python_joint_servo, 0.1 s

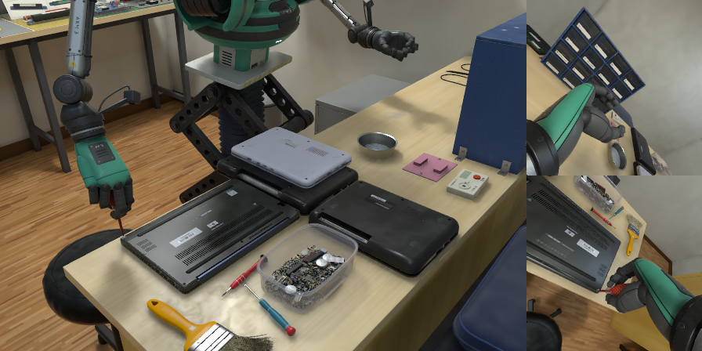R joints 14 135 -89 109 52 24 57, 134 -636 88, -18 -1 -98, 95 -27 -17, 10, tips 15 32 124, 24 58 126, 6 56 125, -10 43 56, -22 42 51. L joints -66 59 31 138 41 22 95, 363 212 207, 37 -93 -2, -93 -36 -3, 42, tips 15 -18 124, 23 -75 126, 6 -75 125, -10 -40 66, -21 -39 60. Torso joints 227. Base. Camera 765 -1092 584, -47 72 -51, 84 54 -2
right.servo_j([0.242, 2.352, -1.554, 1.898, 0.912, 0.421, 0.987])
right.gripper.move(0.010)
right.move_thumb(0.015, 0.032, 0.124)
right.move_index(0.024, 0.058, 0.126)
right.move_middle(0.006, 0.056, 0.125)
right.move_ring(-0.010, 0.043, 0.056)
right.move_little(-0.022, 0.042, 0.051)
left.servo_j([-1.157, 1.022, 0.549, 2.402, 0.717, 0.386, 1.655])
left.gripper.move(0.042)
left.move_thumb(0.015, -0.018, 0.124)
left.move_index(0.023, -0.075, 0.126)
left.move_middle(0.006, -0.075, 0.125)
left.move_ring(-0.010, -0.040, 0.066)
left.move_little(-0.021, -0.039, 0.060)
torso.move(0.227)
base.move(0.000, 0.000, 0.000)

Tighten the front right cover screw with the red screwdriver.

right.servo_j([0.329, 2.380, -1.550, 1.987, 1.104, 0.170, 1.077])
right.gripper.move(0.001)
right.move_thumb(0.017, 0.049, 0.119)
right.move_index(0.022, 0.049, 0.122)
right.move_middle(0.006, 0.053, 0.124)
right.move_ring(-0.010, 0.044, 0.056)
right.move_little(-0.021, 0.042, 0.050)
left.servo_j([-1.156, 1.021, 0.549, 2.404, 0.717, 0.384, 1.654])
left.move_thumb(0.015, -0.018, 0.125)
left.move_ring(-0.010, -0.041, 0.066)
